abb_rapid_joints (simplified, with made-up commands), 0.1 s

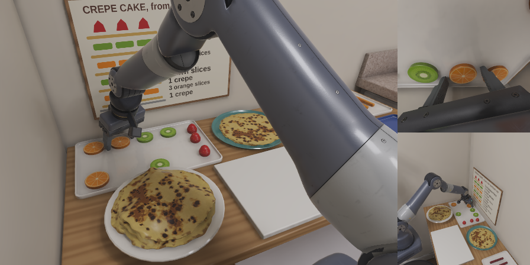R joints -1 59 60 4 36 -9, 730 27 20, 41 5 -91, -13 99 0, 70. Torso joints 507. Base. Camera 107 256 437, 64 -55 -53, -65 -76 -1
MoveAbsJ [-1.5,59.4,59.8,4.1,36.3,-8.8], v10, fine, tool0;
g_MoveTo 70.1;
Set_torso [507.4];
Set_base [0.0,0.0,0.0];

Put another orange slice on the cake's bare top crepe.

g_MoveTo 67.1;
Set_base [0.1,-0.1,0.0];
